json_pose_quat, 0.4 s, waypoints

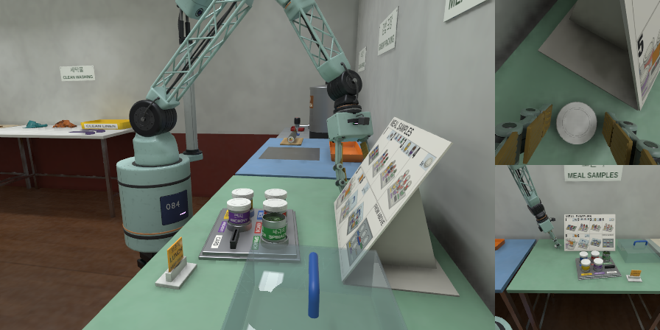R 749 282 882, 30 -21 -93, -56 -83 0, 76. Base. Camera 1195 -665 1205, -68 69 -23, 72 70 -2
{"arm": {"position": [0.749, 0.282, 0.882], "rotation": [0.056, 0.940, -0.287, 0.174], "gripper": 0.076}, "base": [0.000, 0.000, 0.000]}

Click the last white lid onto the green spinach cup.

{"arm": {"position": [0.749, 0.282, 0.879], "rotation": [0.054, 0.940, -0.287, 0.175]}}
